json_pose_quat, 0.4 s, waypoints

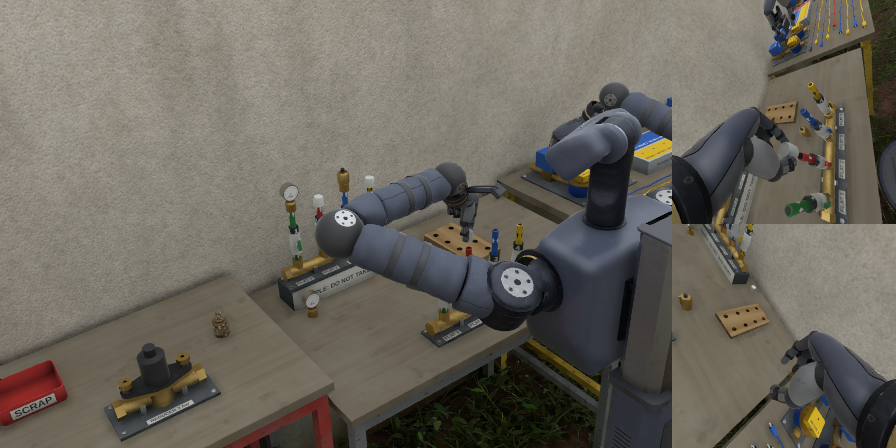R 502 -390 254, 0 1 -100, 87 49 0, 23, tips 15 21 124, 15 73 126, 6 43 74, -10 40 66, -22 39 59. L 392 42 253, 2 -2 -100, -58 81 -3, 12, tips 15 -27 124, 16 -63 125, 6 -45 63, -10 -43 56, -22 -42 51. Base. Camera -756 1034 1173, 75 -42 -50, -53 -85 -8
{"right": {"position": [0.502, -0.390, 0.254], "rotation": [0.001, -0.503, -0.864, -0.003], "gripper": 0.023, "thumb": [0.015, 0.021, 0.124], "index": [0.015, 0.073, 0.126], "middle": [0.006, 0.043, 0.074], "ring": [-0.010, 0.040, 0.066], "little": [-0.022, 0.039, 0.059]}, "left": {"position": [0.392, 0.042, 0.253], "rotation": [0.004, -0.305, 0.952, -0.012], "gripper": 0.012, "thumb": [0.015, -0.027, 0.124], "index": [0.016, -0.063, 0.125], "middle": [0.006, -0.045, 0.063], "ring": [-0.010, -0.043, 0.056], "little": [-0.022, -0.042, 0.051]}, "base": [0.000, 0.000, 0.000]}

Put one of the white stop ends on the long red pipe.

{"right": {"middle": [0.006, 0.044, 0.074], "little": [-0.021, 0.039, 0.059]}, "left": {"position": [0.385, 0.044, 0.238], "rotation": [0.002, -0.305, 0.952, -0.016], "gripper": 0.000, "thumb": [0.016, -0.041, 0.120], "index": [0.017, -0.051, 0.122], "little": [-0.021, -0.042, 0.051]}}
